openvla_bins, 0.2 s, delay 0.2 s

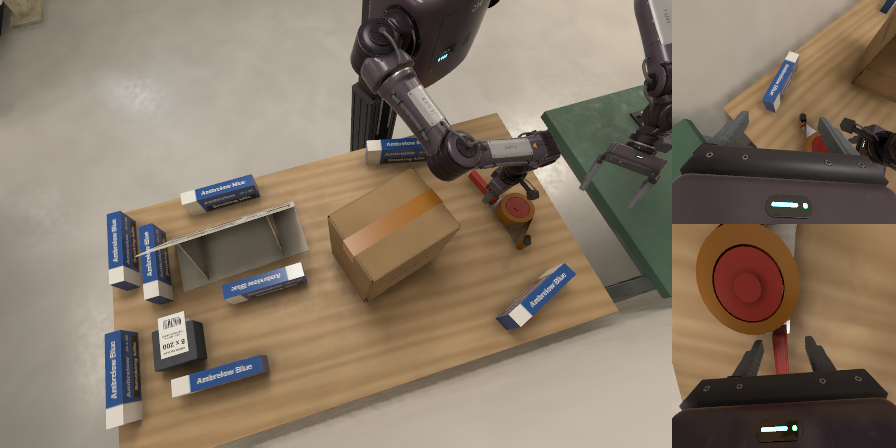R 530 -98 1129, 3 38 92, -84 51 -18, 60. L 694 -75 861, -31 85 42, -85 -45 29, 100. Base. Camera 1069, -3 -38 -92

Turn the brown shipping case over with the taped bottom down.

127 110 86 128 128 128 139 129 104 162 82 144 159 133 128 128 128
